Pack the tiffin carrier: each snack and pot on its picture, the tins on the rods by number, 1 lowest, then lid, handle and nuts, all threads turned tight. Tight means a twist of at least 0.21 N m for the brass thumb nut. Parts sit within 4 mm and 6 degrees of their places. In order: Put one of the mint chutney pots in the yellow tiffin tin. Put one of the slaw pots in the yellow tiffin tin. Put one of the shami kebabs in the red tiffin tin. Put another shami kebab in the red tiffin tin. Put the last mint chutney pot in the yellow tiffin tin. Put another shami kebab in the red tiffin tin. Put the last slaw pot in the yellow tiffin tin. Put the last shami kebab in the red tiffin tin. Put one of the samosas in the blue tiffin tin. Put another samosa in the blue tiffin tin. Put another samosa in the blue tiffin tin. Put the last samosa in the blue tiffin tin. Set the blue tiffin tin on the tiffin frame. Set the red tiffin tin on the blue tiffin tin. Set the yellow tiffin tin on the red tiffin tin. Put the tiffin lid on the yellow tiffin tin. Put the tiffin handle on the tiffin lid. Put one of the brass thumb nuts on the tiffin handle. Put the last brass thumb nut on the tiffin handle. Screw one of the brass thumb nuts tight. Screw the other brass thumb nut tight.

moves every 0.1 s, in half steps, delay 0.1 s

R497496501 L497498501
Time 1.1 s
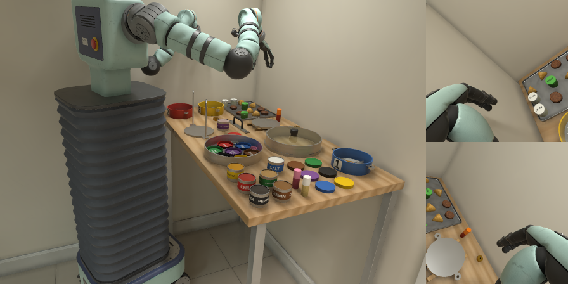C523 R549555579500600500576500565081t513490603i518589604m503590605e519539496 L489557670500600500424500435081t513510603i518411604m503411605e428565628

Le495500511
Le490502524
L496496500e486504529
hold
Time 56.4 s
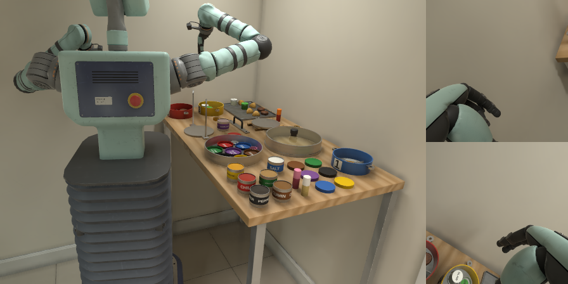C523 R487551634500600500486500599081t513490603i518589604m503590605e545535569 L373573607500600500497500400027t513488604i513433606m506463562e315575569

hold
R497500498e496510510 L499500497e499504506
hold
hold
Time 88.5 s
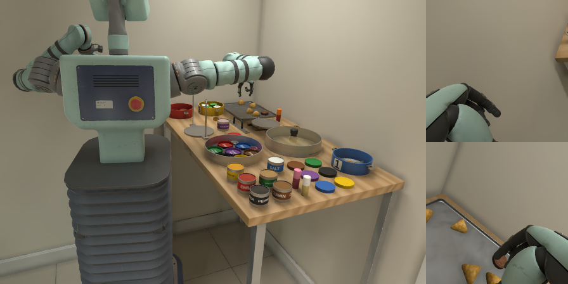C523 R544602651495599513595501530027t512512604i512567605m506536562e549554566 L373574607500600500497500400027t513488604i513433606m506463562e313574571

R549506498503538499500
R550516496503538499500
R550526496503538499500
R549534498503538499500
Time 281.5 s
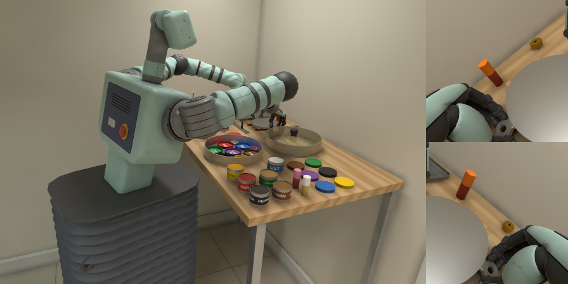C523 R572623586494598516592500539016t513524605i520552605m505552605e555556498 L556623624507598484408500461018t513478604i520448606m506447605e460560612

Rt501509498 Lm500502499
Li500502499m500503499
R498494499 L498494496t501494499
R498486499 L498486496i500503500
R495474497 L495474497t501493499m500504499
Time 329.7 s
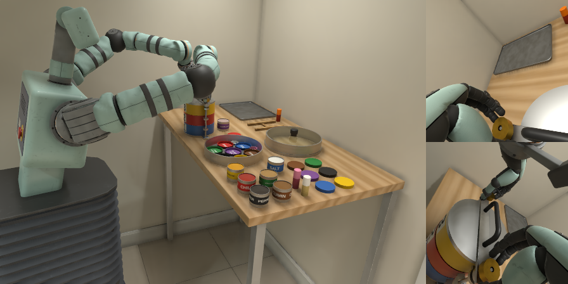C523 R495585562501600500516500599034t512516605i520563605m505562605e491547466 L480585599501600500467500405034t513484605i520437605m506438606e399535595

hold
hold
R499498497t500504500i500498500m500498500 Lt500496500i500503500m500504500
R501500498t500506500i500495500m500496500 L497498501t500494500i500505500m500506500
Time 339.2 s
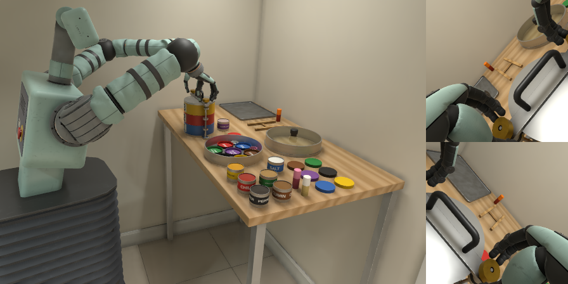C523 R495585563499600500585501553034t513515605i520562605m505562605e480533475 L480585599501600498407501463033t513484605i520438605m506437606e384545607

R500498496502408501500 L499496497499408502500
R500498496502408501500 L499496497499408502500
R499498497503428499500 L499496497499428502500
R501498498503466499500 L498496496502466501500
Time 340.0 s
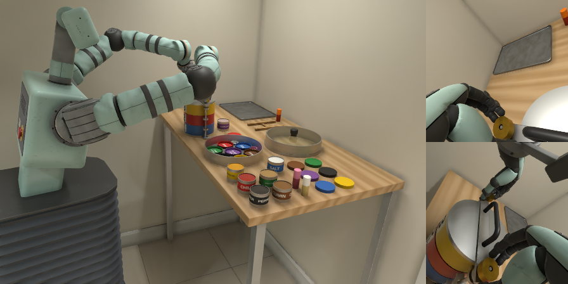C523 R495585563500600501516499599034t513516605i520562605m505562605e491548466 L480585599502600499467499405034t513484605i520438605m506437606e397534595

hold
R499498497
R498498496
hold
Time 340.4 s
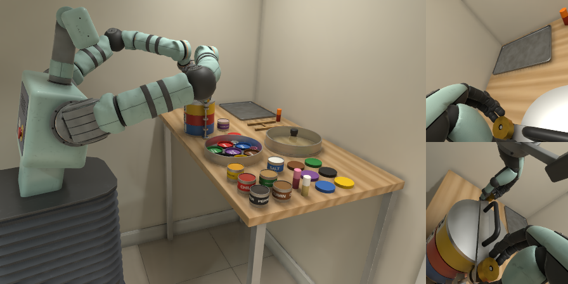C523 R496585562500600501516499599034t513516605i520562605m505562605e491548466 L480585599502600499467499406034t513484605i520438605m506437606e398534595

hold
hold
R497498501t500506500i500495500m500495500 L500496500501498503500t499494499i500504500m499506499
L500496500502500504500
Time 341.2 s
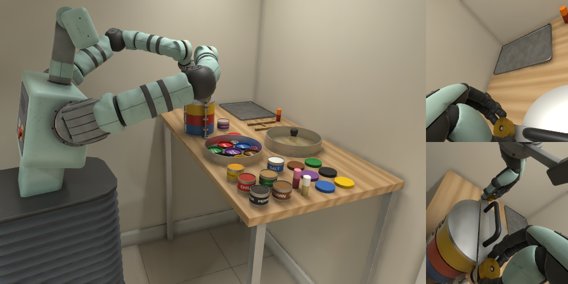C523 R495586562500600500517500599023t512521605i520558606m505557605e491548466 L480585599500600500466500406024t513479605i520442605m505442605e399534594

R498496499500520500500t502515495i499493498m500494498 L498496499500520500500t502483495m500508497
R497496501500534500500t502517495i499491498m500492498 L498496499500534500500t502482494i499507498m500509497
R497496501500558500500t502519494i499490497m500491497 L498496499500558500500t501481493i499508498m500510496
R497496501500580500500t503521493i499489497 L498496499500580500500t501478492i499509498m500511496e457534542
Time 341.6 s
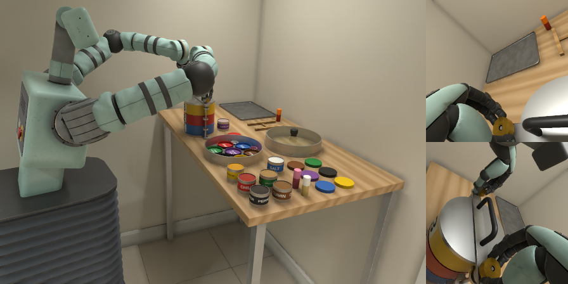C523 R495586562499600500538500593021t512523604i520556605m505556605e490545466 L480585599499600500447499415020t513477604i520444605m505443605e396536598

R497496501500588500500 L498496499498588499500t501483494i499507498m500509496
R498496499500588500500t504519494i498492498m499493497 L498496499498588499500t501484495i499506498m500508497
R498496499500590500500t504516496i498493499m499494498e441460564 L498496499500590500500t500487496i499505498m500507497
R498496499500590500500t504514496i499495498m500495498 L499496497501590498500t500489497i500504499m500506498
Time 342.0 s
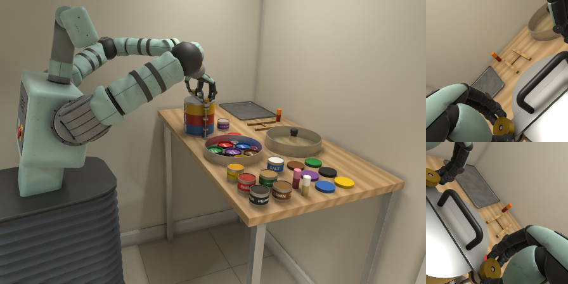C523 R495586563499600501587500550020t511523604i520556605m505555604e481534474 L480585599499600500406499466020t514477604i520444605m505443605e386544606

R499496497498590499500t504513497i499495499m500496499 L501496498499588497500t500487496
R499496497498590499500t504511497i499496499m500497499 L501496498500588500500t500485496i499506499m500507498
R501496498500590500500t503510497i499496499 L499496497500590500500t500482494i499507498m500508497
R501496498500584500500t503510498 L500496496500584500500m500509497
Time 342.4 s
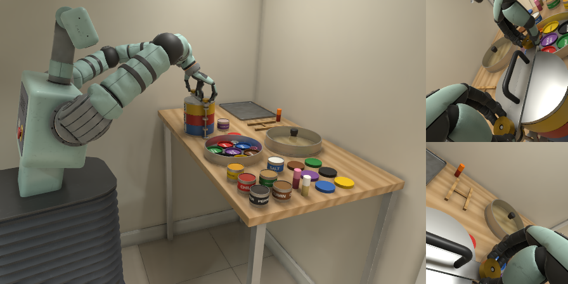C523 R495586563500600501599501484021t512522604i520556605m505556605e467530489 L480585600499600500405499532021t514477604i520443605m505443605e386554609

R499496497500552500500m500497499 L500496496500554500500t499481493i499510497m500512496
Rt504513497i500495499m500496499 Lt499481494m500511496
Li499509498
Lt499485495i499507498m499509497
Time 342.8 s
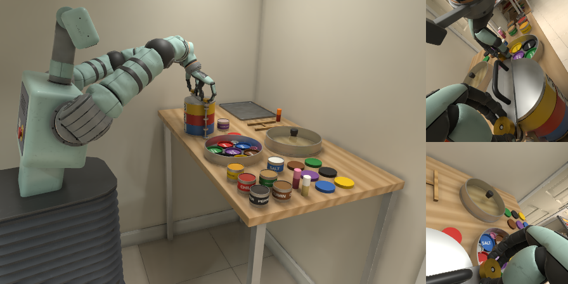C523 R495585563500600501589501454021t512522604i520556605m505556605e459534499 L480585600500600500420500560020t514477604i520444605m506444605e392558607

Rt504511497 Lt498489497i499504499m499506498
Rt503508498i499496499m500497499 Lt499492498i499502500m500504499
R498498496500498500500t501503500i500499500m500499500 Lt500497500i500501500m501502500
R498498496500494500500t500499500i500501500m500501500 L499496497500496500500t501500500i501500500m501500500
R499496497499486502500t500499500i500501500m500501500 L499496497500486500500t500501500i500499500m500499500
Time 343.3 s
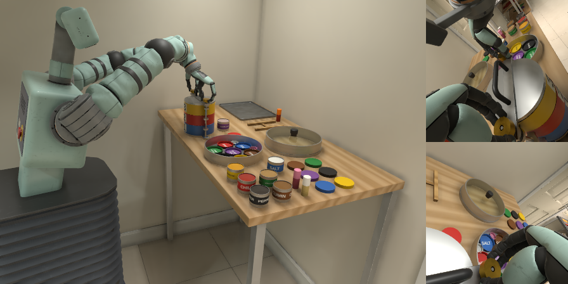C523 R495585563500600501589500455022t512522604i520557605m505557605e459534499 L480585600500600500420500560022t513478604i520444605m505443605e393558607

R499496497500474500500t500498500i500502500m500502500 L499498497500472500500t500501499i500498499m500498499e485488505
R498498496500446500500t500498500i500503500m500503500 L499496497502446501500t500502500i500497500m500497500
R499498494500420500500t500495500i500505500m500505500 L498496496502420501500t500504500i500495500m500495500
R499496494500410500500t501496500 L499496494500410500500t499504500i499495500
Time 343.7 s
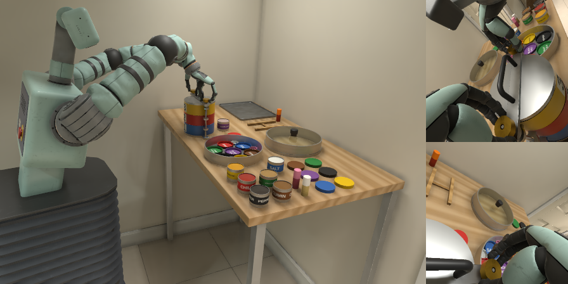C523 R495586563500600501597500477026t512520605i520559605m505559605e464531493 L480585600499600500408499539026t514480604i521442605m506441605e388555609

R499496494501410498500m501502500e565508430 L499496494500410500500i499497500
R499498497503408499500 L499496497500410500500
R499498497502408501500 L499496497500408500500
R502498497500408500500 L499498497500408500500
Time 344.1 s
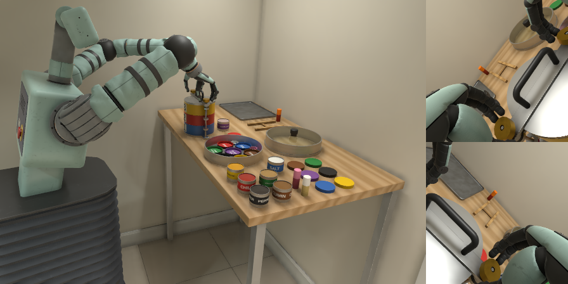C523 R495585563501600501589499545034t513516605i520563605m505563605e478531477 L480585600499600500404499472034t513484604i520437605m506438605e385545607

R502498497500408500500 L500498496500408500500
R499498497500408500500 L499496497502408501500
R499498497502416501500 L499496497502414501500
R502498497502448501500 L499494497502446501500
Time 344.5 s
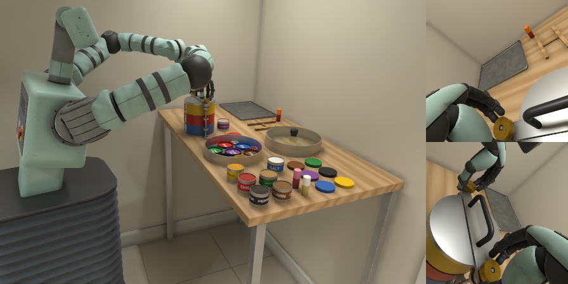C523 R495585563501600501539499592034t513516605i520563605m506563605e489543466 L480585600499600499445499417034t513484604i520437605m506437605e394536599

R499498497502482501500
L494496499500496500500
hold
hold
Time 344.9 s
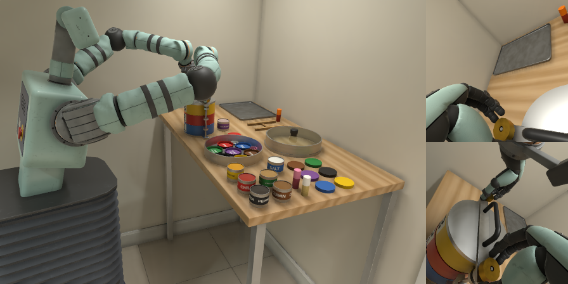C523 R495585562500600502517498599034t513516605i520563605m506563605e491548465 L480585599499600500467500406034t513484604i520437605m506437605e399533594

Rt500504500i500497500m500497500 L499498497t500498500i500502500m500503500
Rt500506500i500495500m500495500 Lt500495500i500504500m500505500
Rt500506500i500495500m500495500 Lm500505500
Rt500502500i500499500m500499500 Lt500496500i500504500m500505500
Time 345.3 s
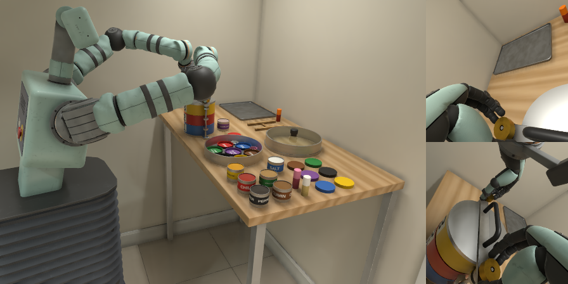C523 R495585562500600502517498599029t513519605i520560605m506560605e491548465 L480585599499600500467500406030t513482604i520439605m506440605e399533594

Rt501510498i499495499m500496499 Lt500497500i500504500m500503500
Rt502520494i498491498m499492497 Lt500495499i500501500m500503499
Rt501516495i499493498m499493497 Lt501481494i499508498m499510496
Rt502516495 Lt503469486i498514495m499516492
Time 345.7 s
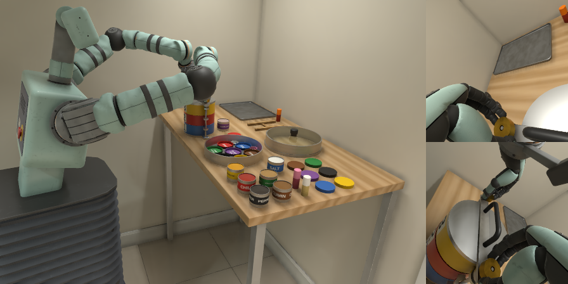C523 R495586562500600502517498599021t512523604i520557605m505557605e491548465 L480585599499600500467500406023t513478604i520443605m506443605e399533594

Rt502516495i499493498m500494498 Lt503469486i498515495m499517492
L498496499500502500500t503471487
R497496501500502500500i499492498 Lt502474490i498512496m499516494
R497496501500506500500 L498496499500506500500t501482494i499508498m499511496
R498496499500510500500t502518494m500493497 L498496499500510500500t500486496i499506499m500509497
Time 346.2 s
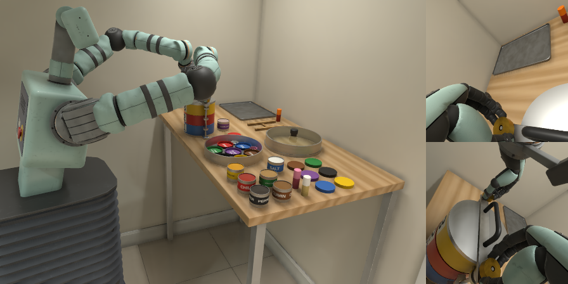C523 R495586562500600502517498598021t512523604i520557605m505557605e491548465 L480585599499600500466500406019t514476604i520444604m505443605e399534594

R498496499500520500500e493484503 L497496501498520499500t500489497i500504499m500507498
R497496501500536500500 L497498501500534500500t500491498i500504499m500506498
R497496501500558500500t503516495i499493498m500494498 L497498498500558500500t499492498i500503499
R497496501499578502500 L498498499498580499500t499492498i500502499m500505498e456530541
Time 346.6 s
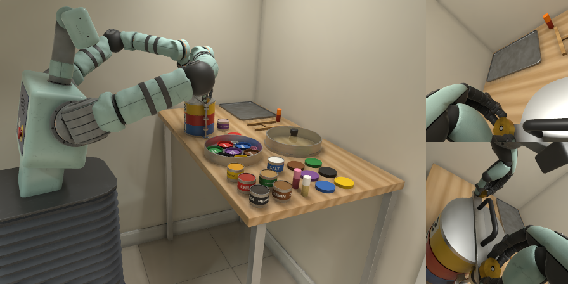C523 R495586562500600502534498594021t512523604i520556605m505556604e489544465 L480585599499600500451499413021t514477604i520444605m505443605e395536597

R497496501499588502500 L497496501498588499500t499491498i499503499m500506498
R498496499500588500500 L496496500498588499500t500486496i499505499m500508497
R498496499500590500500t503515495i499494498 L498498499498588499500t501481494i499508498m500510496
R498496499500590500500m499495498 L498496499499588497500t501480493i499509498m500511496
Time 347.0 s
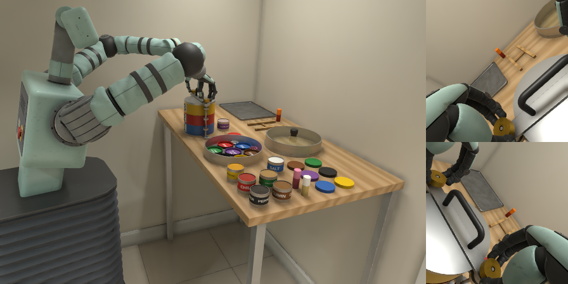C523 R495586562499600502583500557021t512523604i520556605m506557605e481533473 L480585599499600500409499459021t513477604i520444605m505443605e386543606

R498496499500590500500 L500496500499588497500m500512496
R499496497500590500500t503517495i499493498m499494498 L500496500500588500500t500481494m500511496
R499496497499590502500t504520494i499491498m500492498 L499496497500590500500t499482494i499508498
R500496496499582502500t504521493m500492497 L500498496498584499500t498484495i499507498m500509497
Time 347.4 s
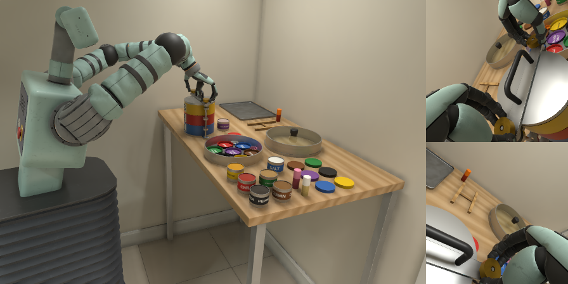C523 R495586563500600502600500500021t512523604i520556605m505556604e467529489 L480585600499600500401499517020t515477604i520444605m505444605e386553609

R499496497500550500500 L500498496498552499500t497487496i499506498m500508497
R499496497500518500500t503519494m500493498 Lt497489497i499504499m500507498
Rt503517495i498493498m500494498 Lt497491497m500506498
Rt503515495m500494498 Lt498490498i500503500
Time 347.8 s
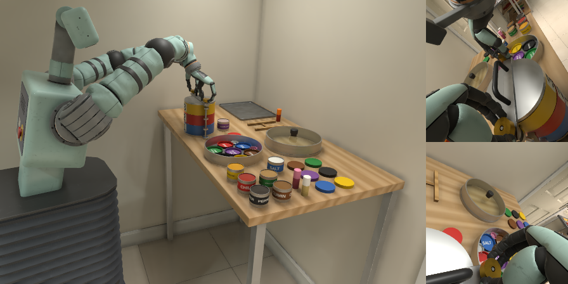C523 R495585563500600502588501453021t512523604i520556605m505556605e459534499 L480585600501600500421501561021t514478604i520444605m506444605e392557607

Rt503514496i499494498m500495498 Lt498490498
Rt502509498i500496499m500497499 Lt499493499i500502500m500504499
R500496496500498500500t501502500i500499500m500499500 Lt500498500i499500500m500501500
R500496496500492500500t500499500i500501500m500501500 L499496497499494502500t500501500i499499500m500499500
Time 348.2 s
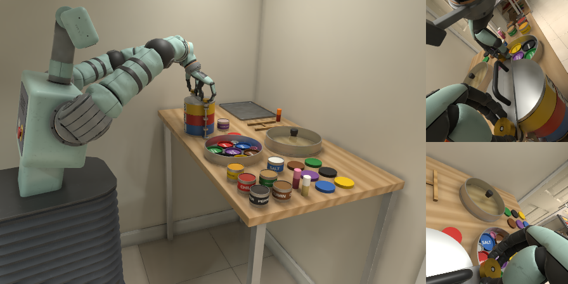C523 R495585563500600502588501453022t512523604i520557605m505557605e459534499 L480585599500600500421500561022t513478605i520444605m506444606e392557607

R499496497500482500500t500499500i500501500 L499498497499484502500i500498500m500498500
R498498496500468500500t500499500i500502500m500502500 L499498497502468501500t500502499i500498499
R499498494501440498500t500499500i500503500m500503500e537474452 L499496497502440501500t500502500i500497500m500497500
R499496494501418498500t500496499i500504500m500504500 L498494496500418500500t500504500i500496500m500496500
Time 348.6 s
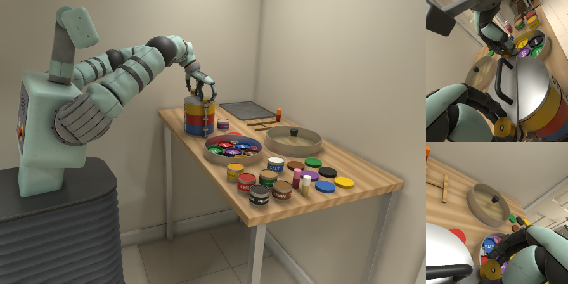C523 R495586563500600502594501466025t512520604i520558605m505558605e462532495 L480585600499600500413499550025t513480605i520442605m506442606e390556608

R499494494501410498500i500502500m500503500 L497494493500410500500t500503500
R499496494501408498500t500497500i500501500 L499496494500408500500m500497500
R499498497501406498500i500501500 L501498498500408500500i500499500e508450479
R501498498500408500500 L501498498500408500500i500499500
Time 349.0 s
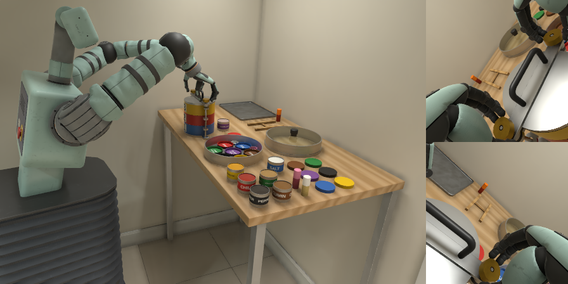C523 R495585563501600502595499531032t512517604i520561605m505562605e475529479 L480585599499600499401499486033t513483604i520439605m506438606e384547608

R501498498500408500500t501500500m500501500 L499496497498406499500
R499498497501408498500t501500500 L499496497500408500500
R500498496501408498500 L499496497502408501500
R502498497503420499500 L498494496502418501500
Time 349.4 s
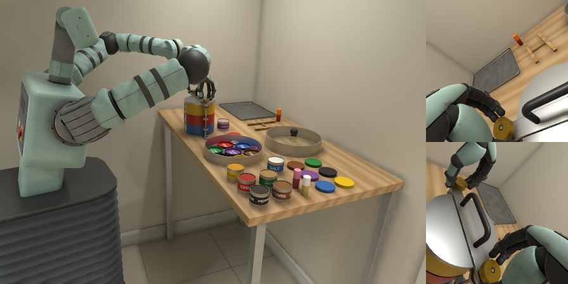C523 R495585563501600502551498586034t512516604i520562605m505563605e487540467 L480586600500600498434499425034t513484604i520438605m506437606e391537601

R501498498502454501500 L498494496500454500500
L498496496500486500500
hold
hold
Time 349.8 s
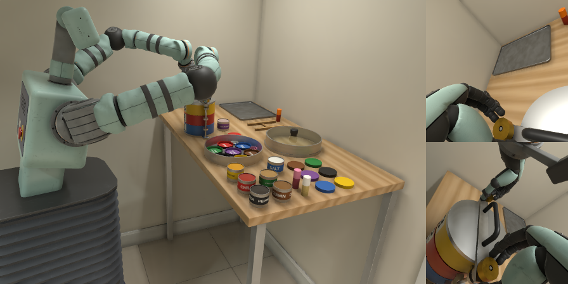C523 R495585562500600503516497599034t512516604i520562605m505563605e491548465 L480585599501600499467499406034t513484604i520438605m506437606e398533594

hold
R499498497497500501500t500501500m500499500 L501500498t500499500m499502499
R499498497496500502500t500505500i500496500m500496500 Lt500495500i500504500m499506499
L498498499500502500500
